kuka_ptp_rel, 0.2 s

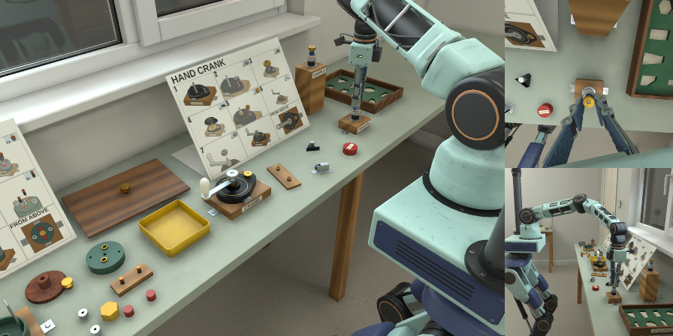R joints 12 72 -54 62 55 69 94, 544 -383 843, -1 0 -100, 41 -91 0, 24. Torso joints 365. Camera -155 601 1418, 64 -50 -58, -64 -77 -3

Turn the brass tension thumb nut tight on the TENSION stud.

PTP_REL {A1 -0.32, A2 0.66, A3 -1.17, A4 -0.10, A5 1.17, A6 0.48, A7 10.72}
GRIP(20.1)
